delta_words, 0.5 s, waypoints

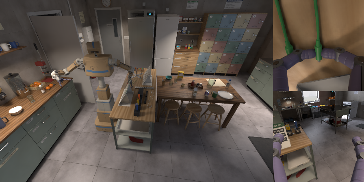R -985 885 1473, 84 7 -54, -54 13 -83, 126, tips 0 -74 146, 0 74 147. L -152 1327 1971, -5 99 -11, 91 0 -42, 7, tips 0 12 128, 0 -11 129. Base. Camera 1324, -1 58 82, 100 2 0

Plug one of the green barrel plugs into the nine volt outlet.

R right 1 up 1 tipaway 0 L right 4 up 17 near 1 ccw 1 close 7t500484492i500523485 B500500500
